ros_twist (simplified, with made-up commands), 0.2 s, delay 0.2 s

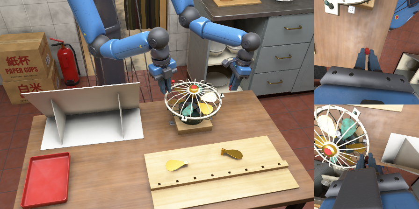R 485 -65 196, 9 8 -99, -16 -98 -9, 13. L 570 258 107, -7 -13 -99, -89 46 0, 13. Base. Camera 1171 -618 901, -60 45 -67, 60 80 -1

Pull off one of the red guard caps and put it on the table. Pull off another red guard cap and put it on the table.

right_twist: {linear: {x: -0.183, y: 0.009, z: -0.240}, angular: {x: -0.34, y: 0.53, z: 1.10}}
right_gripper: {position: 0.000}
left_twist: {linear: {x: -0.019, y: 0.050, z: -0.135}, angular: {x: 0.00, y: 0.00, z: 0.00}}
left_gripper: {position: 0.000}
cmd_vel: {linear: {x: 0.000, y: 0.000}, angular: {z: 0.00}}
